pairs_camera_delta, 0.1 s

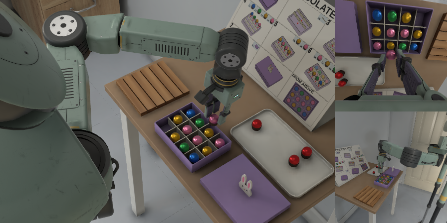R 127 6 1249, -5 58 81, -62 -66 43, 25. Base. Camera 1054, 0 -64 -76

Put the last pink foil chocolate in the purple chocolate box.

position x=-60 y=-4 z=+3 rotation rx=+0.5 ry=+0.2 rz=+1.8 grip=-2 | base forward=+0 left=+0 turn_left=+0.0
